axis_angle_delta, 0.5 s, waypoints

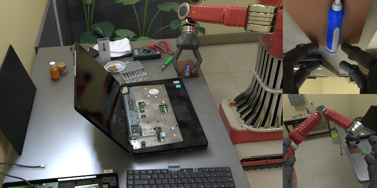R 393 -113 1068, 6 99 -12, 99 -8 -13, 126, tips 18 -74 147, 18 74 147, -18 74 147, -18 -74 147. L 586 338 781, 14 63 -77, -98 21 0, 37, tips 18 26 147, 18 -26 147, -18 -26 146, -18 26 147. Camera 861 1524 1582, -6 -80 -60, -100 10 -3

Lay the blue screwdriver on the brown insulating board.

right rotation: -0.02 -1.00 0.00 0.1
left position: -0.2 0.2 4.2; rotation: 0.37 -0.19 -0.91 2.4; gripper: 5.0; thumb: 0.0 0.7 0.0; index: 0.0 -0.6 0.0; middle: 0.0 -0.7 0.0; ring: 0.0 0.7 0.0
